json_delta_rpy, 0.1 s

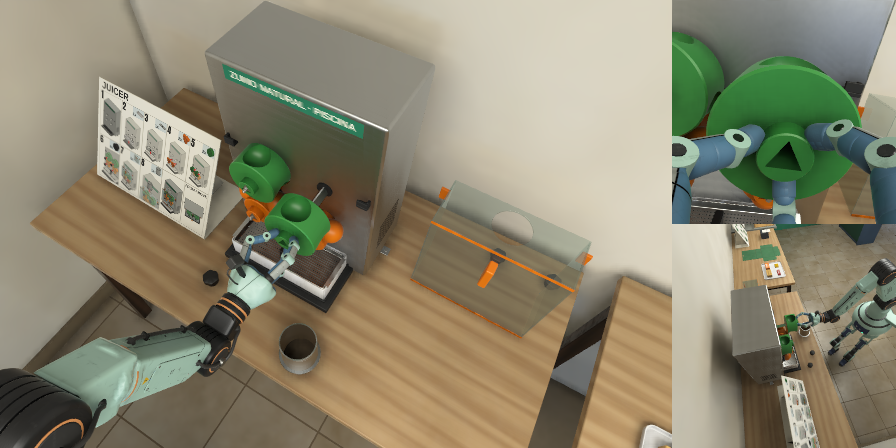R 605 -237 308, 90 -43 1, -40 -85 -34, 33, tips 0 -24 145, 22 13 146, -21 12 145. Base. Camera 162 -371 1095, 53 4 -84, 10 -99 2

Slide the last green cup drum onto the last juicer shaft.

{"arm": {"position": {"x": 11.5, "y": -4.9, "z": 0.0}, "grip": 0.13}}
